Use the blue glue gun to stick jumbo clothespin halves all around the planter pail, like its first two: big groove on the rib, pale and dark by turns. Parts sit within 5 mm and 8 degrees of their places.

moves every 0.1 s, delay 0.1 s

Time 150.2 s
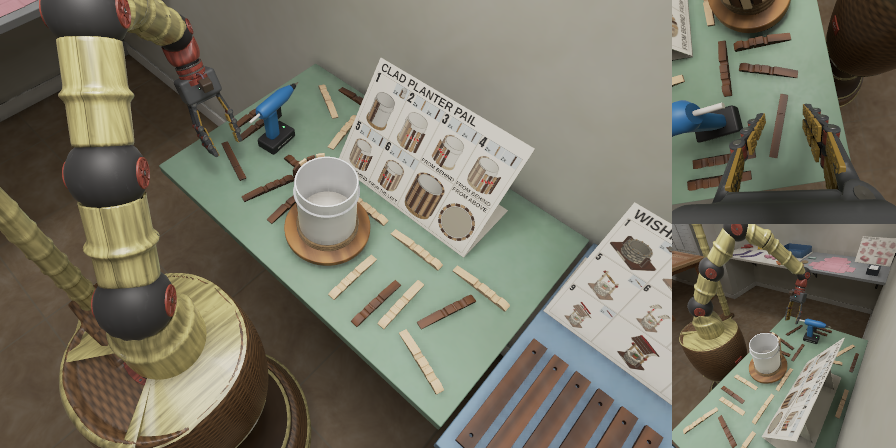C556 R429726469531588463424500435066e412603409

R522485552480490479500
R526488553484491482500
R526491546488492485500
R520493533492494489500
R513495519495496492500
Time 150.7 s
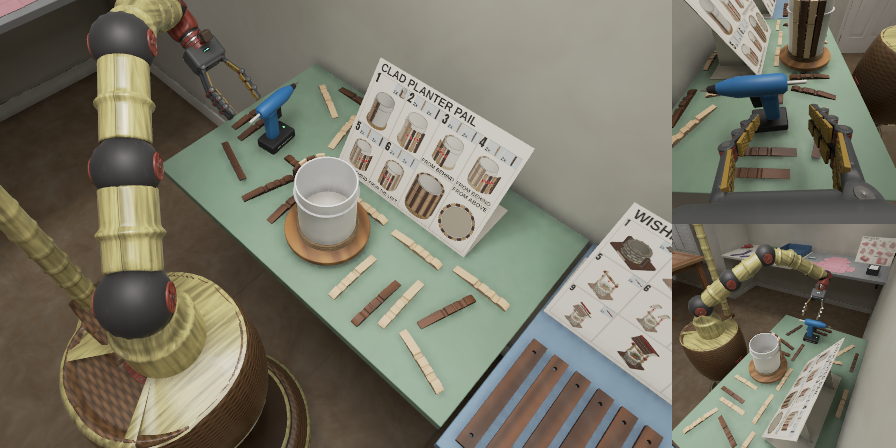C556 R440719496562557446435499424080e407637436

hold
R502498500
hold
hold
hold
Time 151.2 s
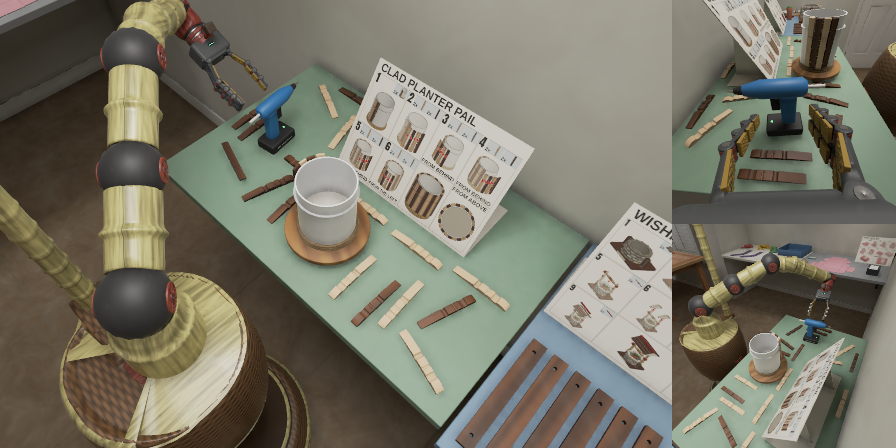C556 R443718501568550446438500422080e406645440

hold
R500499497
hold
hold
hold
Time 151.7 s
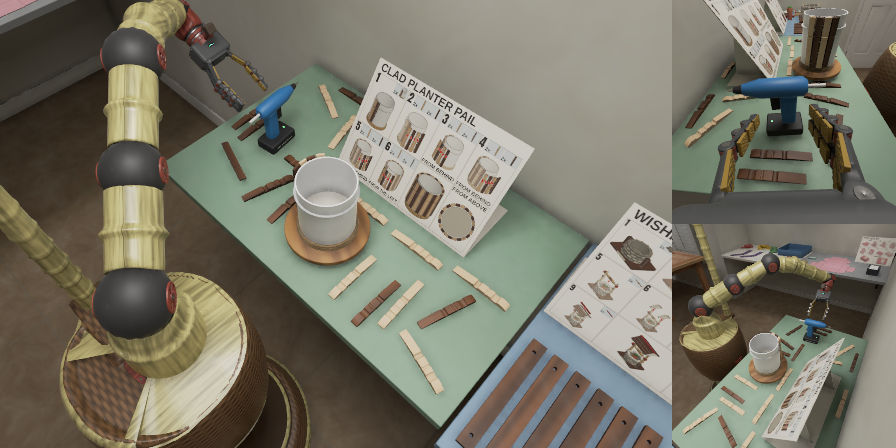C556 R443719501568550446438500421080e406645440

R503501496
R508504492500499500500
R515508486500498500500
R519511483500498500500
R522514481500498500500
R523516481
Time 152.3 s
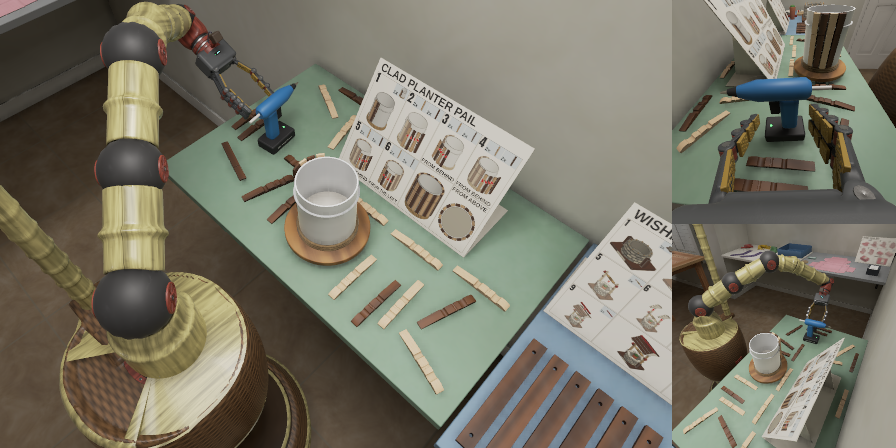C556 R449723496569550448440500420080e408641438

R521514483
R518511485
R512506490
R507502493
hold
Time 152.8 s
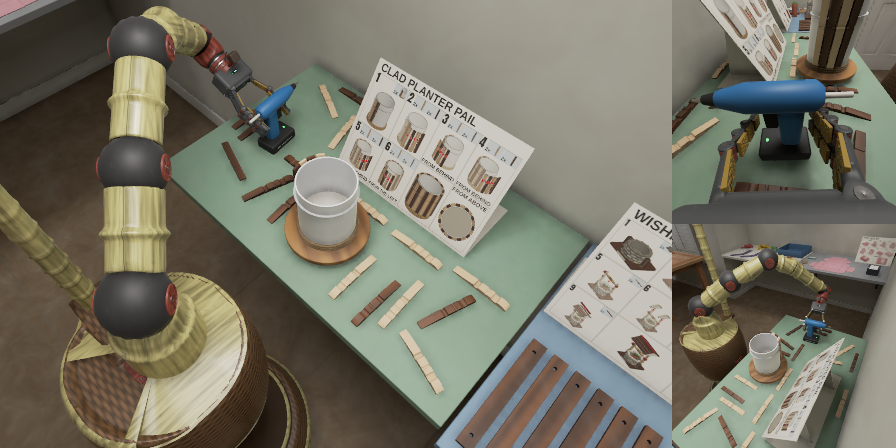C556 R458730489570549448441500420080e413637436

R500499498
hold
R500498498501500500482
hold
hold
